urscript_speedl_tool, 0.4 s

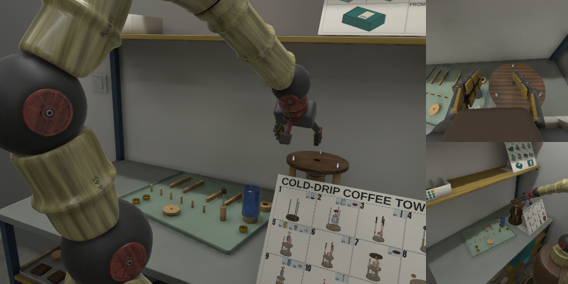R 249 250 913, 30 62 72, 91 4 -42, 81. Base. Camera 1397, 1 28 96, 100 -2 0

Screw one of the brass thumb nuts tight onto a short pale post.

speedl(in_tool([0.055, -0.169, -0.069, -0.08, -0.20, 0.07]), a=5)
rq_move(98)
set_base([0.000, 0.000, 0.000])
